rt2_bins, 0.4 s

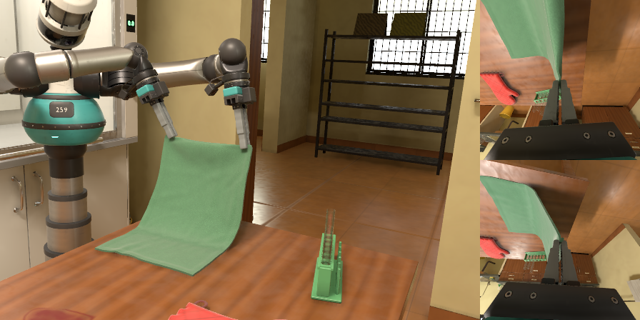R 284 290 1075, 28 40 -87, -77 64 5, 3. L 437 448 1073, 26 11 -96, -69 71 -11, 4. Camera 1466 117 1274, -93 29 -22, 29 96 4

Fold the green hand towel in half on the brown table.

0 128 126 134 127 129 127 248 129 127 134 128 127 128 252
